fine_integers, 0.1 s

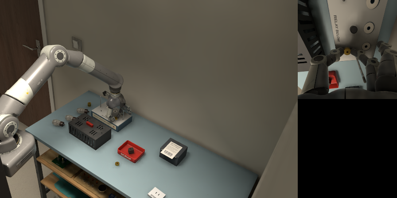R 687 -236 77, 6 -2 -100, 93 -35 6, 17, tips 0 -22 175, 30 95 176, 0 19 178, -30 95 176. Base. Camera -629 -861 1272, 77 25 -58, 37 -93 9
68701,-23634,7663,25417,17597,553,1718,0,-2163,17516,3034,9505,17595,0,1885,17764,-3034,9457,17623,0,0,0

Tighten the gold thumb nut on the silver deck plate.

68716,-23672,7657,27399,14141,447,218,0,-1317,17217,3034,9491,17600,0,611,17283,-3034,9420,17640,0,-2,-1
